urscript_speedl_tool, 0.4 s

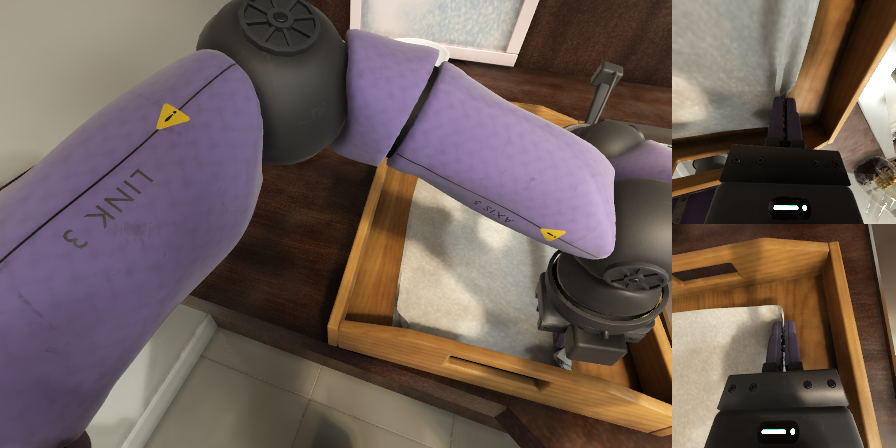R 324 320 431, 24 58 78, 96 0 -29, 2. L 229 322 136, 30 95 5, 92 -28 -28, 2. Camera 350, 0 75 66, 100 0 0

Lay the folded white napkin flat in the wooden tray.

speedl(in_tool([0.000, 0.000, 0.000, 0.00, 0.00, 0.00]), a=5) # right
rq_move(255) # right
speedl(in_tool([0.002, -0.004, -0.001, 0.00, 0.00, 0.00]), a=5) # left
rq_move(255) # left
